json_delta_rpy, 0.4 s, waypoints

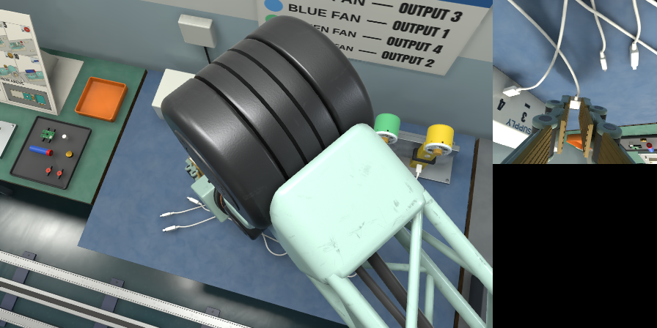R 763 -566 73, 58 -42 -69, 60 80 2, 15. Base. Camera 480 -255 1060, 15 -31 -94, -97 -21 -9

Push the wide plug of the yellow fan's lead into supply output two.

{"arm": {"position": {"x": 48.6, "y": -23.0, "z": -2.4}, "rotation": {"roll": -1.2, "pitch": 0.7, "yaw": -26.8}, "grip": 0.05}}
